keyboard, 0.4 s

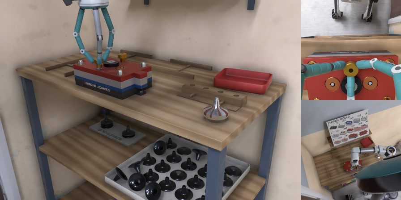R -155 216 809, 0 100 0, -32 0 95, 22, tips 0 -17 198, 15 9 199, -16 9 199. Base. Camera 311, -1 39 92, 100 2 0

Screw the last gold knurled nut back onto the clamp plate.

> w1 e47 x15 thumb 0 5 -1 index -7 -4 -3 middle 7 -3 -3
